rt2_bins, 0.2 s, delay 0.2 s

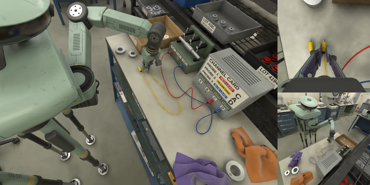R 607 64 21, 1 12 -99, 100 -8 0, 13. Base. Camera 223 -391 651, 33 44 -84, 85 -52 6

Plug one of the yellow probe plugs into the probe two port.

0 137 125 144 128 128 88 255 128 128 128
